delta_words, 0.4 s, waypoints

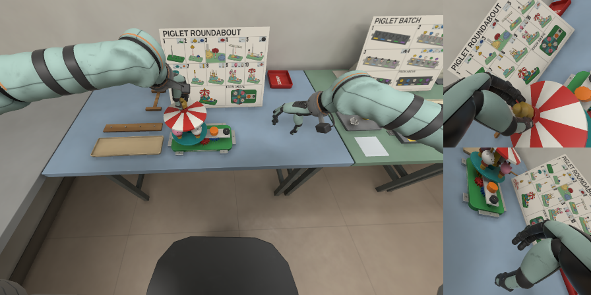R 204 397 340, 0 100 0, -70 0 71, 51, tips 13 8 105, 20 71 105, 5 71 106. L -121 328 376, 0 100 -1, -15 -1 -99, 21, tips 12 -21 105, 19 -56 105, 5 -55 105. Base. Head 1 46. Camera 519, 0 84 54, 100 0 0

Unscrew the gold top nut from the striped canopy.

R right 0 tipaway 0 close 1t499500500i500500500m500500500 L right 1 down 1 cw 44 open 7t500504500i500496500m500496500 B500500500
